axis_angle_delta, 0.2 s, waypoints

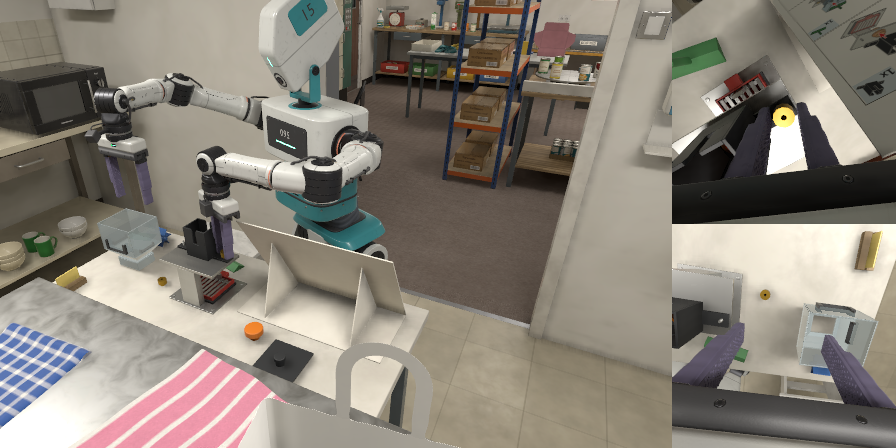R 570 -130 277, 0 0 -100, 39 -92 0, 95. L 437 107 156, 0 0 -100, 0 100 0, 32. Base. Camera 889 1083 810, -57 -66 -48, -76 66 0

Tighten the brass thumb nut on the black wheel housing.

right position: 0.0 0.0 0.0
left rotation: 0.00 0.00 1.00 28.0
base: 0.0 0.0 0.0
